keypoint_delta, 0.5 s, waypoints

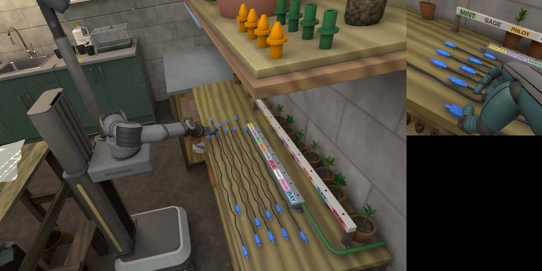R -68 782 1041, -4 85 52, 98 -6 18, 11, tips 14 23 90, 14 56 91, 5 37 62. Base. Camera 814, -8 60 80, 99 13 0

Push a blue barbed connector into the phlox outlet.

R486529541527500505534490505t500499500i500500500m500500500 B500500500
